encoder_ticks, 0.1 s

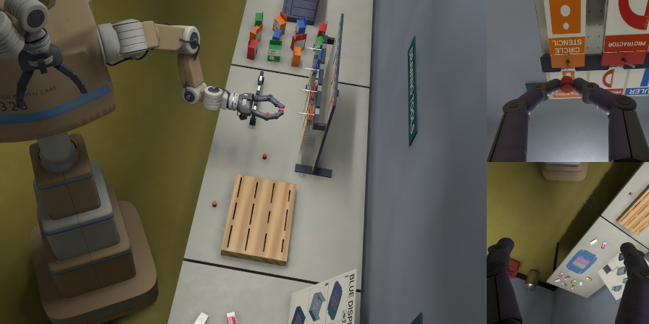R joints 155 -18 -124 49 62 108 -153, 253 50 702, 9 0 -100, 0 100 0, 126, tips 0 -74 146, 0 74 147. L joints -44 44 -14 77 77 -18 -20, 132 751 263, 50 87 0, -87 50 0, 11, tips 0 13 145, 0 -14 146. Torso joints 742. Base. Camera 1221 87 1729, -51 26 -82, 36 93 7
3810,1838,635,2611,2754,3272,310,126,0,-74,146,0,74,147,1542,2550,1893,2925,2922,1844,1822,11,0,13,145,0,-14,146,742,0,0,2048

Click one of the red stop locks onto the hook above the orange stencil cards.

3810,1839,635,2611,2754,3272,310,126,0,-74,146,0,74,147,1543,2551,1895,2921,2919,1843,1825,0,0,6,142,0,-3,141,742,0,0,2048
